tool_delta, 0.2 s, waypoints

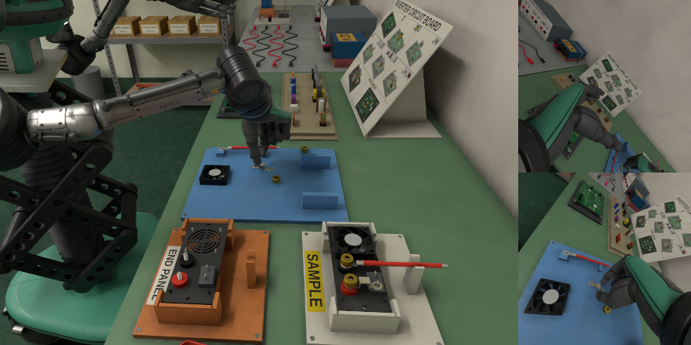R -7 361 602, 0 100 0, 37 0 93, 6, tips 15 32 125, 16 61 126, 6 44 74, -10 40 66, -21 39 60. L -114 131 941, 64 21 -74, -73 -13 -67, 96, tips 15 12 123, 21 -106 124, 4 -106 125, -13 -107 122, -28 -104 102. Camera 399, -1 56 83, 100 3 0

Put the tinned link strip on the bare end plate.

R500500500500500500499t500500500i500500500m500500500r500500500l501500500 L500500500
